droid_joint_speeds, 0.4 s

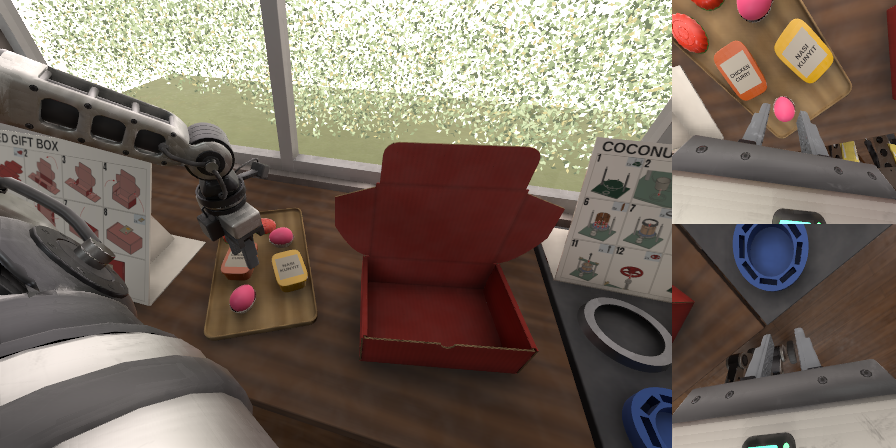R joints 102 64 -111 129 -102 74 -114, 372 -236 148, 18 0 -98, 0 -100 0, 31. L joints 18 112 -45 126 -89 55 -158, 275 431 122, 5 2 -100, -3 -100 -2, 39. Torso joints 372. Base. Head 42 40. Camera 103 56 515, 57 51 -65, 66 -75 0

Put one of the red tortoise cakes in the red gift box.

[0.00, 0.00, 0.00, 0.00, 0.00, 0.00, 0.00, 0.72, -0.20, -0.43, 0.80, -0.64, 0.05, 0.95, 0.27, 0.51, 0.000, 0.000, 0.000, 0.000, 0.00, 0.00]
